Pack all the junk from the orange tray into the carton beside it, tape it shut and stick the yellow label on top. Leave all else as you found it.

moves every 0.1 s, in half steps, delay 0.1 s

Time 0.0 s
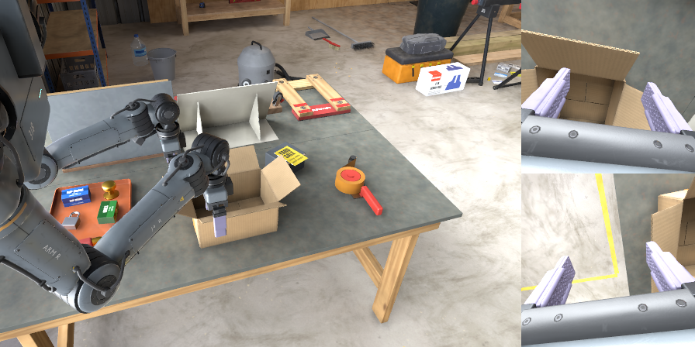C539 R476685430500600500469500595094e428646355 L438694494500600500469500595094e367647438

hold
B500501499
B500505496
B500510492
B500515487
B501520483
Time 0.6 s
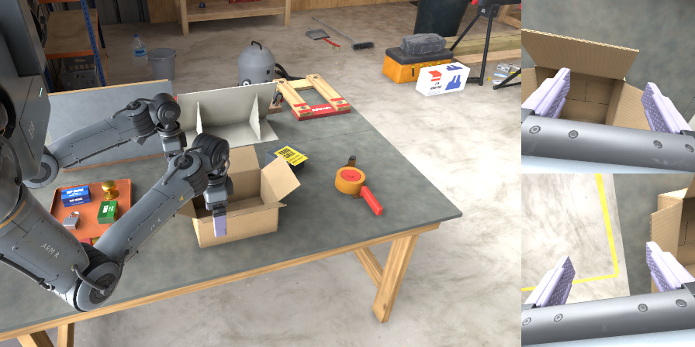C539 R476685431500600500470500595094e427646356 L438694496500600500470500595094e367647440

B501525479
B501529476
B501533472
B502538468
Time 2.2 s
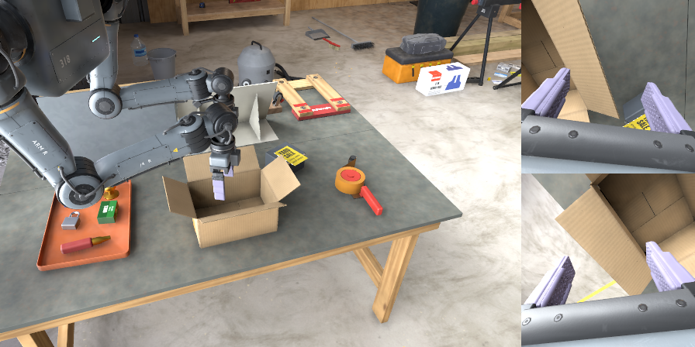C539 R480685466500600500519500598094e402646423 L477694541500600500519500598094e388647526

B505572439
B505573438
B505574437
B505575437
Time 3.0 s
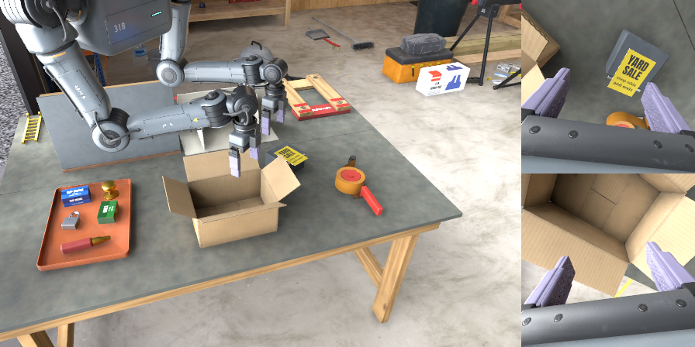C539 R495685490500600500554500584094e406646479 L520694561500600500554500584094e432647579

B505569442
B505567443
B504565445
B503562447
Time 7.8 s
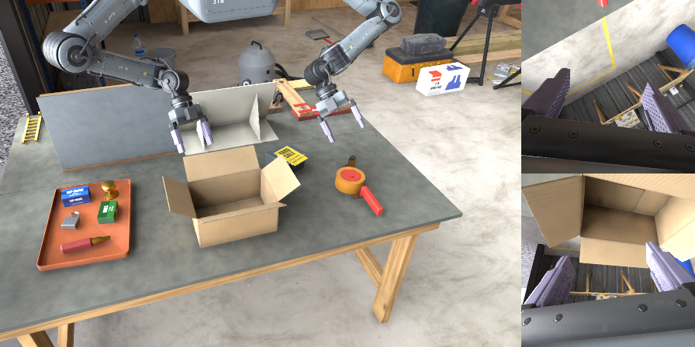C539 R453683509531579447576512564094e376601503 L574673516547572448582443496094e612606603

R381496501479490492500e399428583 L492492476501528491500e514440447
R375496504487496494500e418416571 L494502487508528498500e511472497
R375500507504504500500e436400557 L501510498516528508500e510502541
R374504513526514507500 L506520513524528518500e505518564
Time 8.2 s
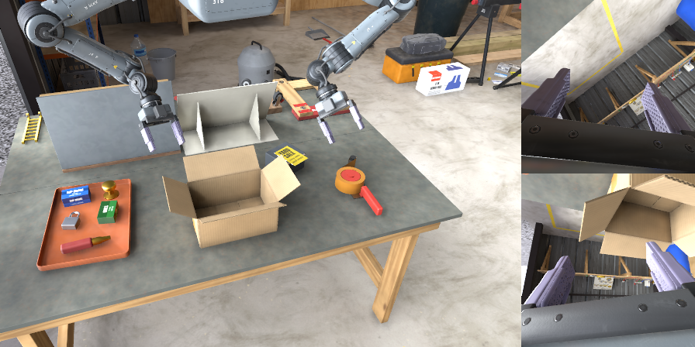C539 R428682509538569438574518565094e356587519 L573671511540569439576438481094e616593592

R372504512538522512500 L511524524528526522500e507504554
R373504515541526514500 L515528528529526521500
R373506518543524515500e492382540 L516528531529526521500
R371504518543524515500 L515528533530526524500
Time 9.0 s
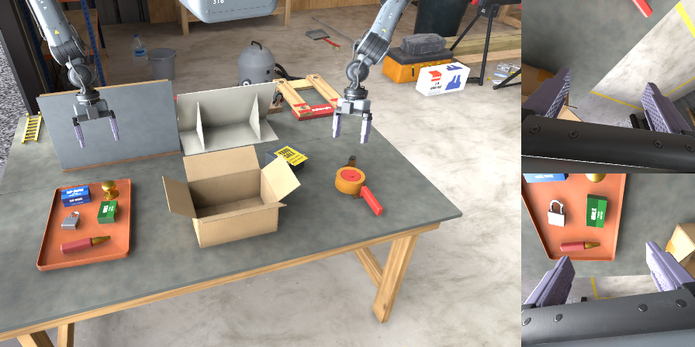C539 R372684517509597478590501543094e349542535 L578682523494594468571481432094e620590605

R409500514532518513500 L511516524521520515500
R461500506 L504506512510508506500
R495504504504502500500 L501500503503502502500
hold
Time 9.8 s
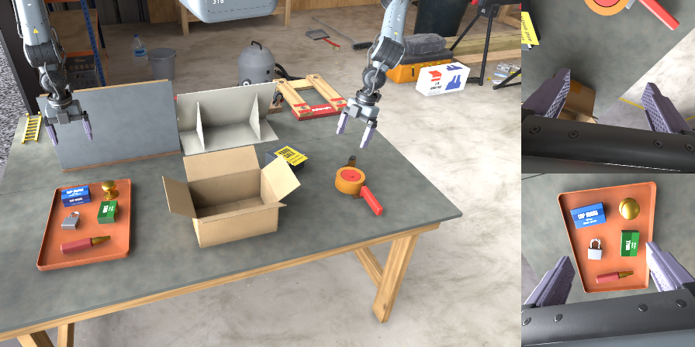C539 R353686519500600500595500530094e349542533 L580686528479597484562500421094e619589602

R551604456500512500500
R545604458500512500500
R545604458500512500500
R545604458499512502500
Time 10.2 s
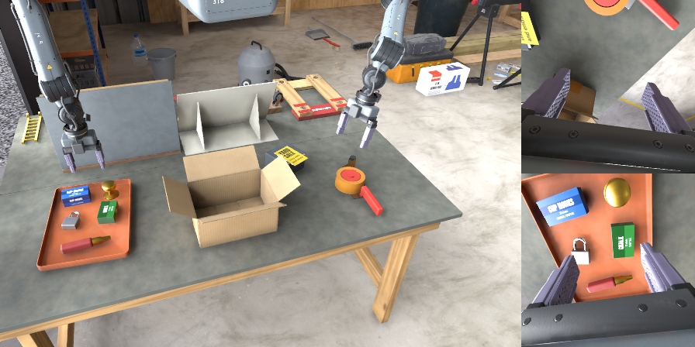C539 R364708509500600501598499521081e350565524 L581686528479597484562500421094e619589602

R543604461499512502500
R531576472500508500500
R515532488
hold
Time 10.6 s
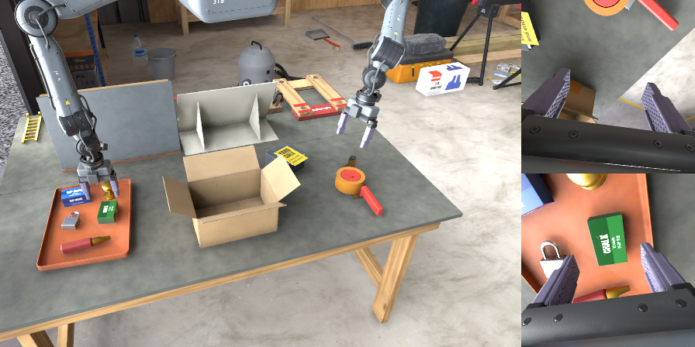C539 R373729501500600501599500513081e357587518 L581686528480597484562500421094e619589602

hold
R500504500
R498530499
R497554501e524546492
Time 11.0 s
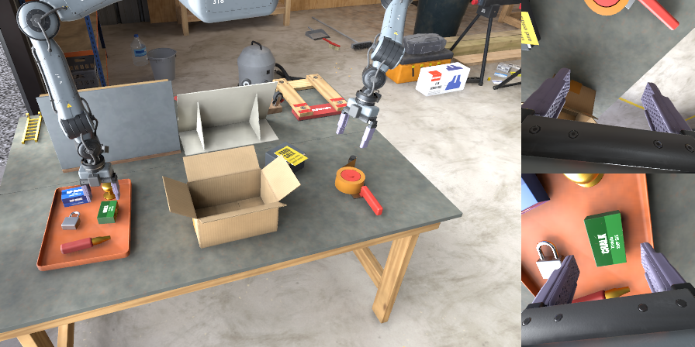C539 R373730501500600500599500513081e357588517 L581686528479597484562500421094e619589602

R500564500498500499500e530554490
R499560497
R497548501499500502500
R499534502
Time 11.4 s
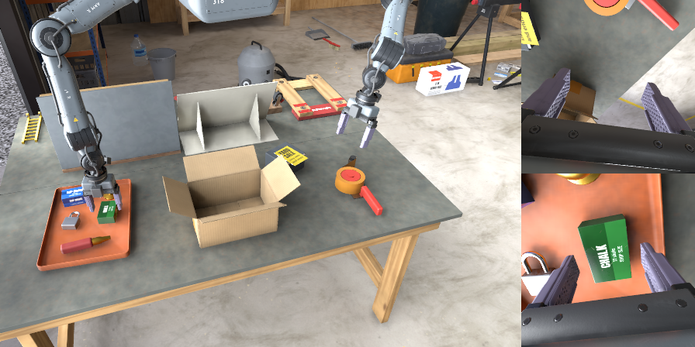C539 R373742500501600500599499513081e363599516 L581686528480597484562500421094e619589602

R500518500
R500506500
hold
R500500500500500500495
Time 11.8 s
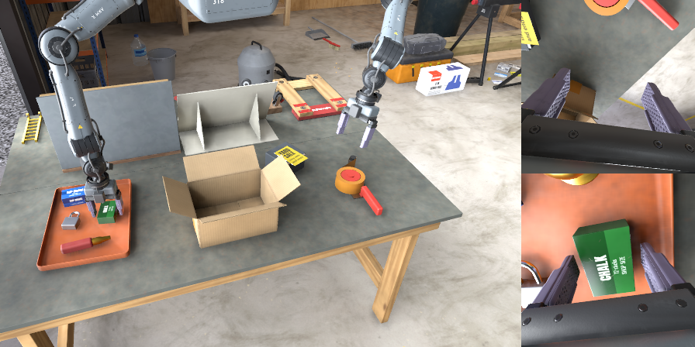C539 R373747501500600500599500513081e366604516 L581686528479597484562500421094e619589602

hold
hold
hold
R500500500500500500495
hold
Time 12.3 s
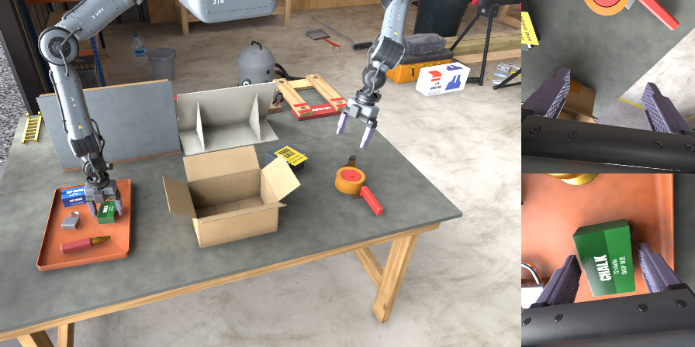C539 R373747501500600500599500513072e366604516 L581686528479597484562500421094e619589602

R500500500500500500495
hold
R500500500500500500495
hold
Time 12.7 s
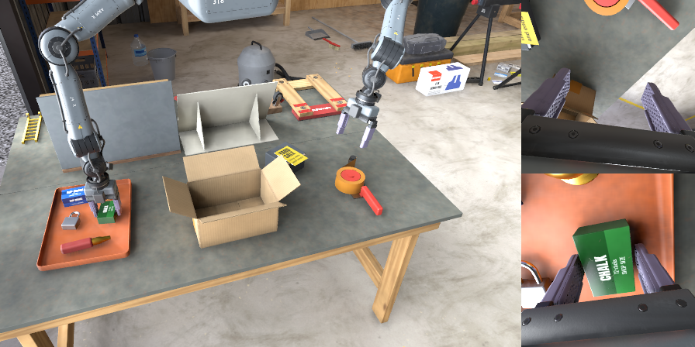C539 R373747501500600500599500513062e366604516 L581686528479597484562500421094e619589602

R500498500500500500495
hold
R498500499500500500495
hold
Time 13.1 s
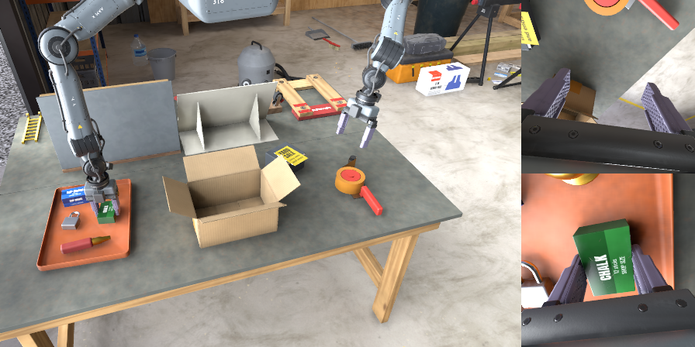C539 R373747501500600500599500513055e365603516 L581686528479597484562500421094e619589602

R500502500500500500495
hold
R500498500
R500484500
R500466500
R498446499
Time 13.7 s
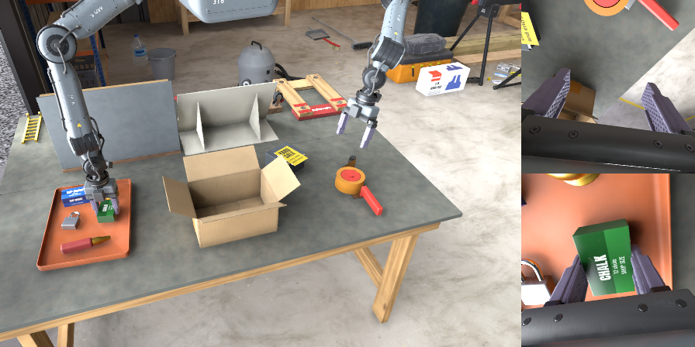C539 R373745501500600500599500513055e365602516 L581686528479597484562500421094e619589602

R500436500
R500456500
R500486500
hold
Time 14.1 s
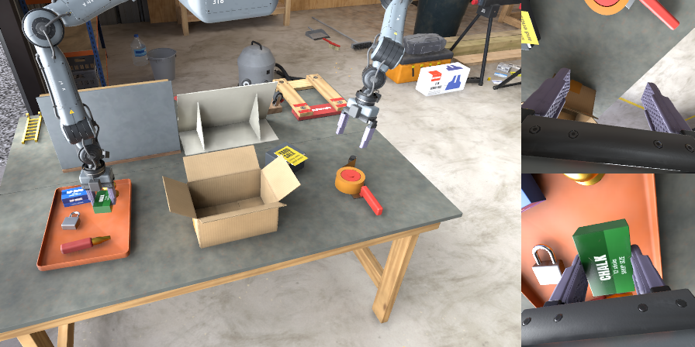C539 R372735501500600499599500513055e359592517 L581686528479597484562500421094e619589602

hold
hold
hold
R533462497500498500500
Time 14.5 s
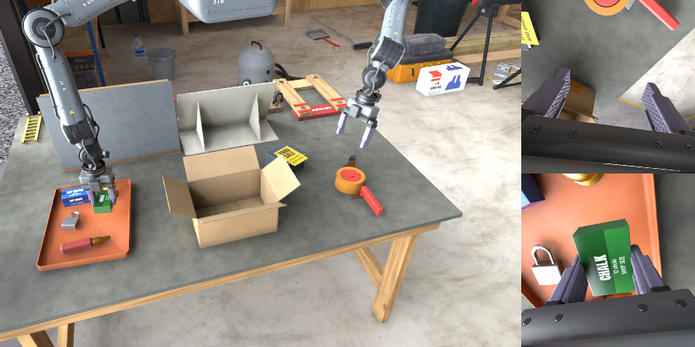C539 R372735501500600500599500513055e359592517 L581686528479597484562500421094e619589602

R565424491500496500500
R577412487500496500500
R580416489500496500500
R584418491500496500500
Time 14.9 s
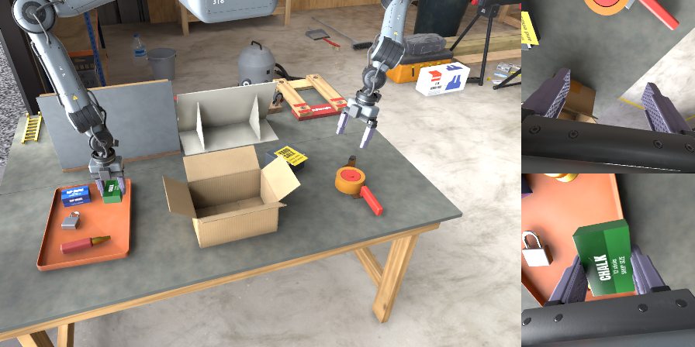C539 R386720499500600499599500515055e356584517 L581686528479597484562500421094e619589602

R583422488501494498500
R586424487503494499500
R590426488502496501500
R598440486500494500500
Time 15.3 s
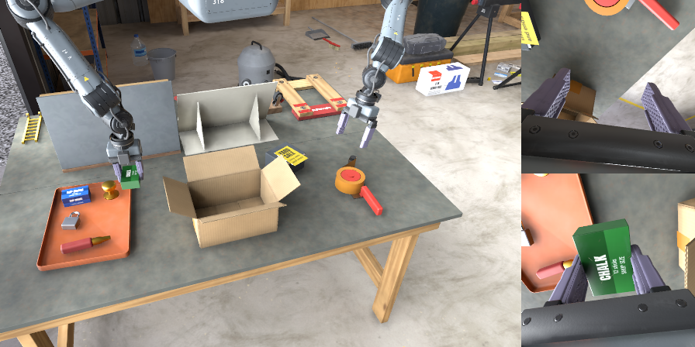C539 R404702496500600500598500519055e355578516 L581686528479597484562500421094e619589602

R603458486500494500500e534532460
R607476487500494500500
R611490485500494500500
R611504485502494501500
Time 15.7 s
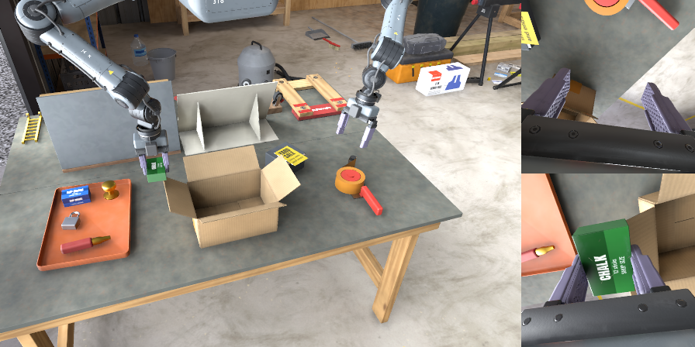C539 R427694493500600499597500524055e363584508 L581686528479597484562500421094e619589602

R608516485500494500500
R600538487500494500500
R590560488500494500500
R582578490e586558479
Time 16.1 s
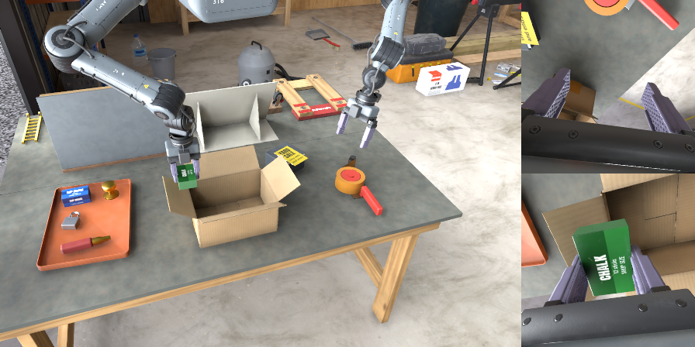C539 R450700490500600500596500528055e380599498 L581686528480597484562500421094e619589602

R574588492500496500500
R557594491
R541600495
R520608498498498499500
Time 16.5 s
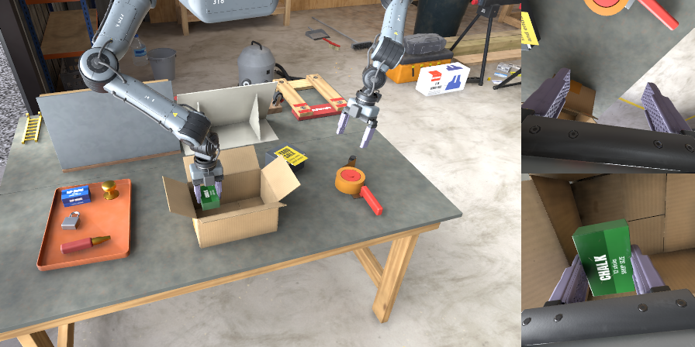C539 R465720488499600501595501530055e399612495 L581686528480597484562500421094e619589602

R504608500e546542521
R497590501e538532519
R498564499e530524516
R498542499
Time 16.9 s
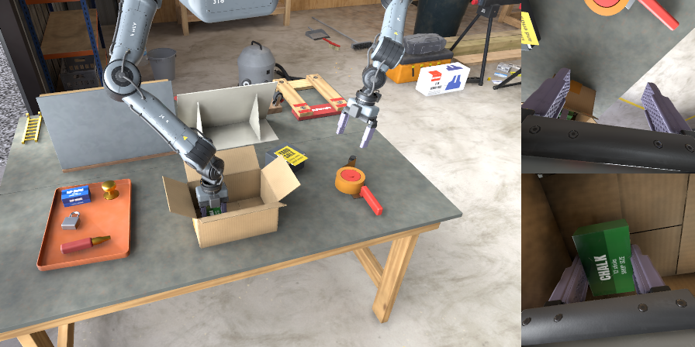C539 R466741488499600500595500531055e410621499 L581686528480597484562500421094e619589602

R498526499
R498512499
hold
hold
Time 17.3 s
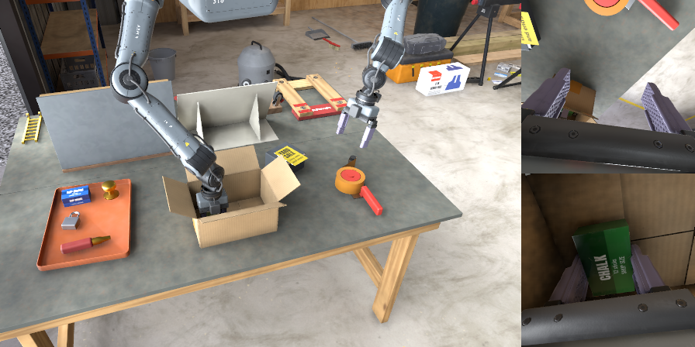C539 R466746488500600500595500531055e414624501 L581686528479597484562500421094e619589602

R500500500500500500514
hold
hold
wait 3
R500496500
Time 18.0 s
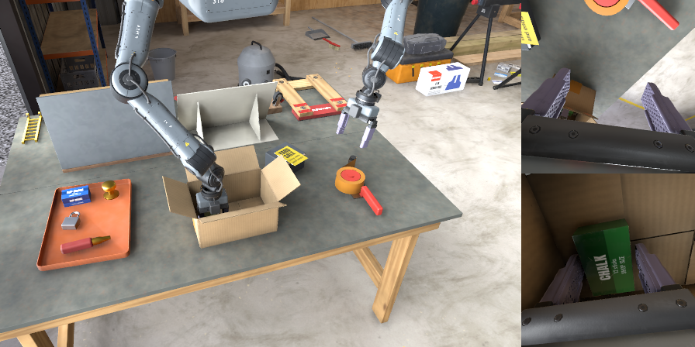C539 R466746488500600500595500531069e414624501 L581686528479597484562500421094e619589602

R500474500
R500444500
R498412499
R498388499e451452472
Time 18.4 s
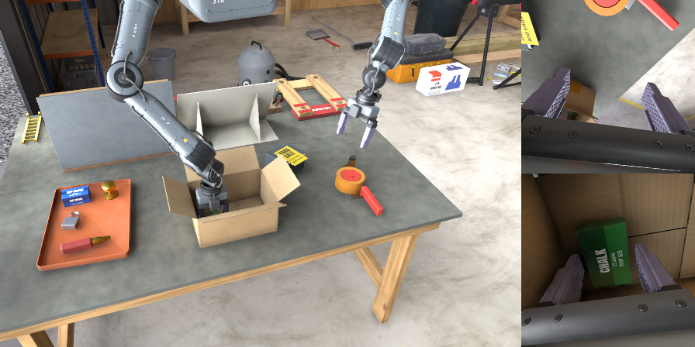C539 R466740488500600500595500531069e410622500 L581686528479597484562500421094e619589602

R498380499e457448471
R495384497502498501500
R467394493504486500500
R434404485505470503495
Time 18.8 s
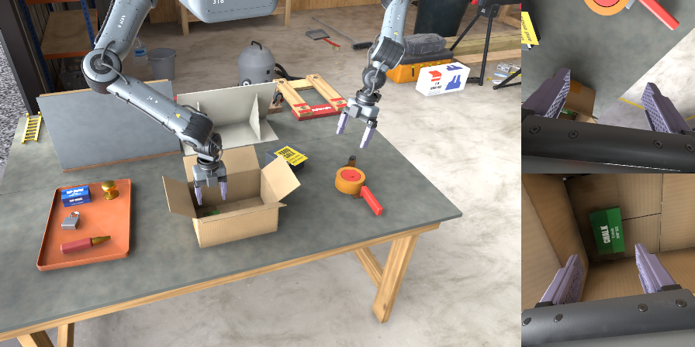C539 R466715488500600500595500532069e400611494 L581686528479597484562500421094e619589602

R407424479505460503500
R399444477505452503500
R390466476507448504500
R384482475506446506495
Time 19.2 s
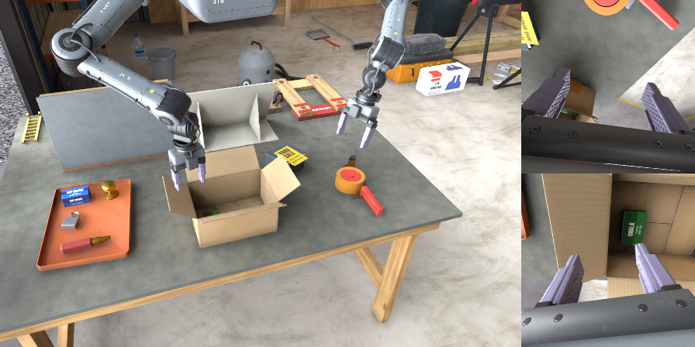C539 R448698484498600502582500557064e384598495 L581686528479597484562500421094e619589602

R379494474506446506500
R380502472506446506495e452456524
R383516472503446507500
R388532472501448506500
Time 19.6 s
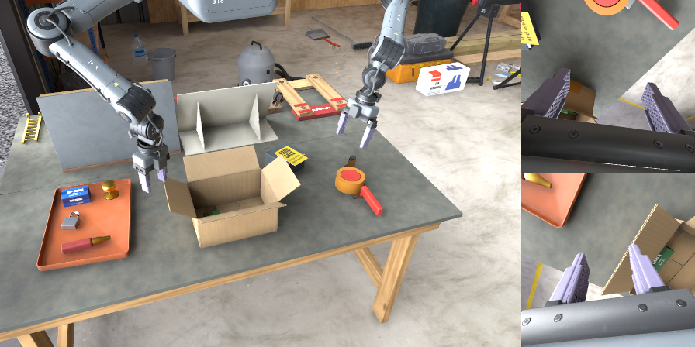C539 R422696478492600505552500585054e371588501 L581686528479597484562500421094e619589602

R392550477503450507500
R395558475501450506500
R397562473500452507500
R397562473500452507500
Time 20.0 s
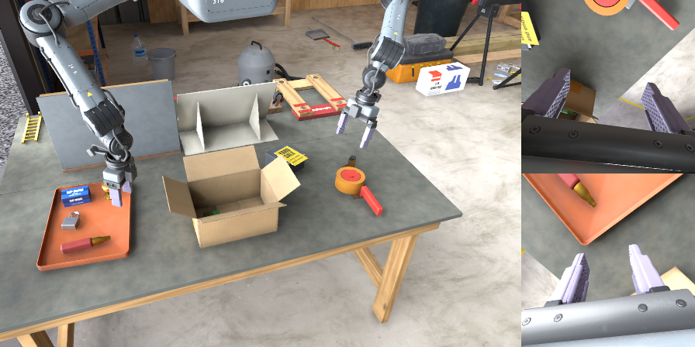C539 R398706472487599503517500599054e366586505 L581686528479597484562500421094e619589602

R400562475499452506500
R400564475497452505500
R403568475497454505500e517530496
R412566475499458506500
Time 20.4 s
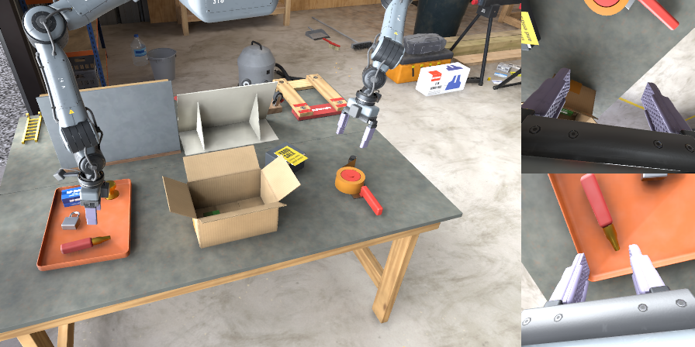C539 R375720467482598497481500598054e366590506 L581686528479597484562500421094e619589602

R447540483498474503500
R483514497499490502500
hold
hold
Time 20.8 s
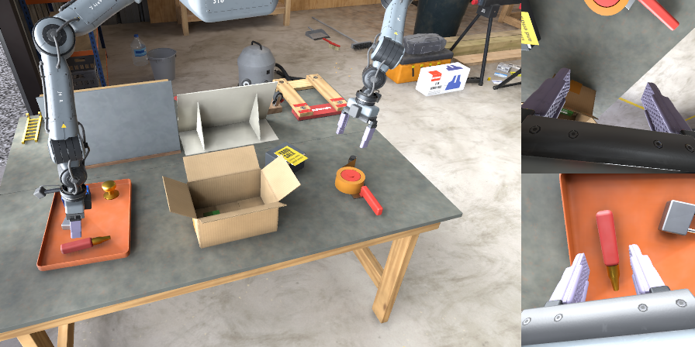C539 R362729463480598492461500592054e370595505 L581686528479597484562500421094e619589602

hold
hold
R503530499500502500500
R503560499499504497500
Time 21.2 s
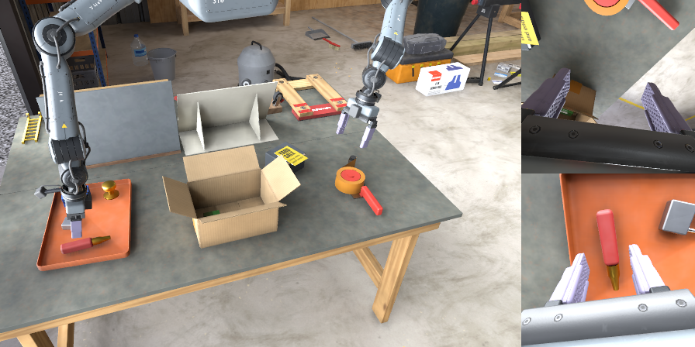C539 R363729463480598492461500592054e370595505 L581686528479597484562500421094e619589602

R505570503499504497500
R500560500
R501548498
R503536499
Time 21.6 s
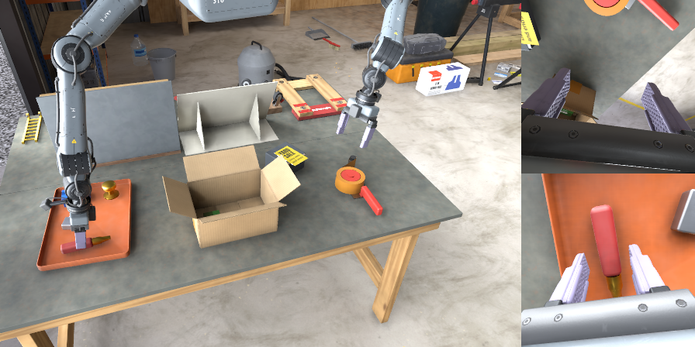C539 R363742463481598492463500593054e379608505 L581686528480597484562500421094e619589602

R500520500
hold
hold
R499500502500502500460
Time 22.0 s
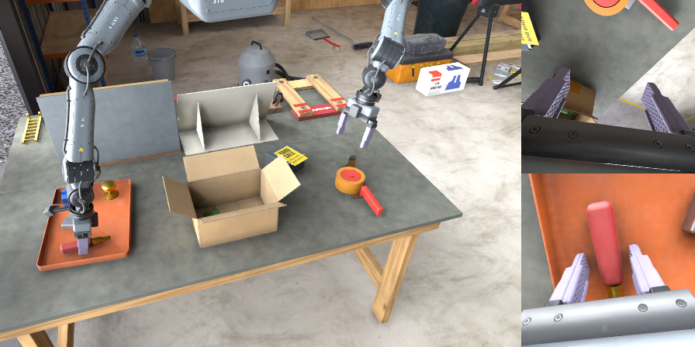C539 R363747463481598492463500593054e384614506 L581686528480597484562500421094e619589602

R500500500500502500460
R500500500500500500460
R500500500500500500460
R500500500500500500473
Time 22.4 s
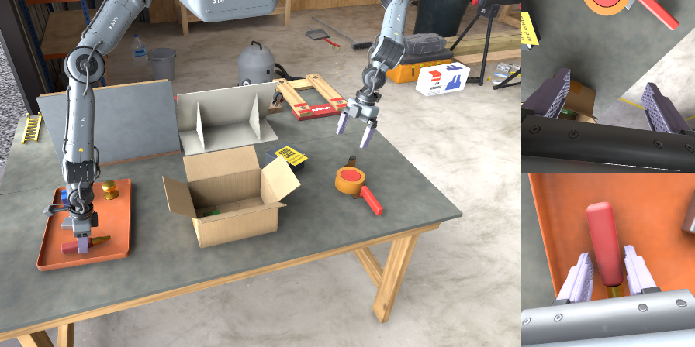C539 R363747463481598492464500593035e384614506 L581686528479597484562500421094e619589602

R500500500
R500498500
R500484500
R498464499
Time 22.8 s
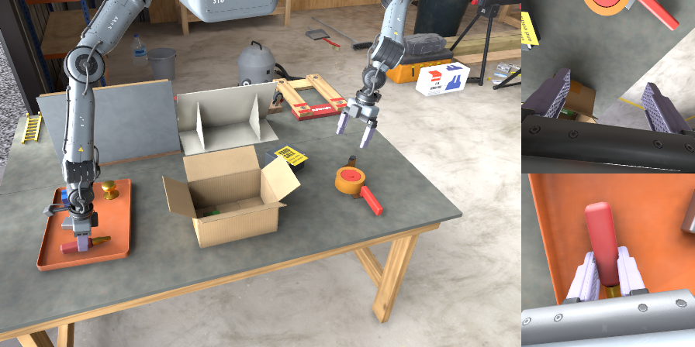C539 R364747463481598492464500593027e384614506 L581686528479597484562500421094e619589602

R497444498
R498434499
R500456500
hold
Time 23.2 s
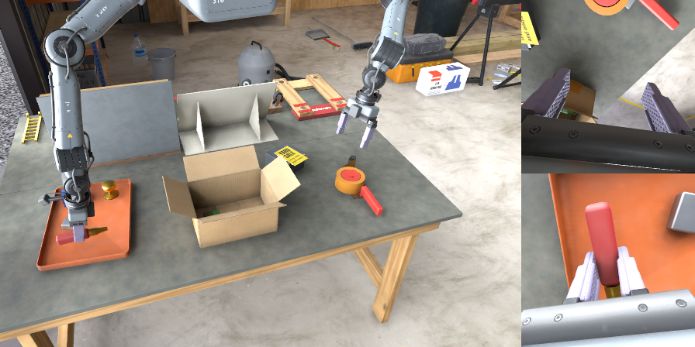C539 R363735463481598492464501593027e374602505 L581686528479597484562500421094e619589602

hold
R502500501
hold
R504492500500502500500
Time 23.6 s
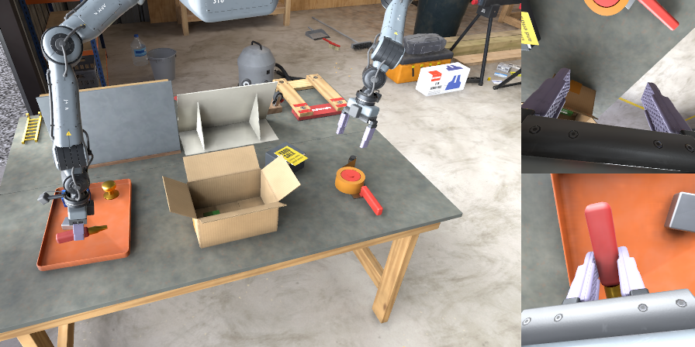C539 R363735463481598492464500593027e373601505 L581686528479597484562500421094e619589602

R532462508500512500500
R559428518500524500500
R573414522502530501500
R578414525502532501500e478450498
